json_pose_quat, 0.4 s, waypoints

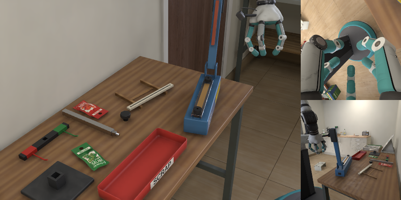R 358 137 198, -36 26 -90, 22 -91 -35, 51, tips 0 -35 146, 31 -10 147, 19 27 147, -19 27 147, -31 -10 147. Base. Camera -265 1120 731, 66 -52 -54, -63 -78 -3
{"arm": {"position": [0.358, 0.137, 0.198], "rotation": [0.158, -0.964, -0.141, 0.164], "gripper": 0.051, "thumb": [0.000, -0.035, 0.146], "index": [0.031, -0.010, 0.147], "middle": [0.019, 0.027, 0.147], "ring": [-0.019, 0.027, 0.147], "little": [-0.031, -0.010, 0.147]}, "base": [0.000, 0.000, 0.000]}

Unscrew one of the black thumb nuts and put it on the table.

{"arm": {"position": [0.343, 0.229, 0.197], "rotation": [0.009, -0.997, 0.017, 0.081], "gripper": 0.050, "thumb": [0.000, -0.033, 0.146], "index": [0.032, -0.010, 0.147], "middle": [0.020, 0.027, 0.147], "ring": [-0.020, 0.027, 0.147], "little": [-0.032, -0.010, 0.147]}}
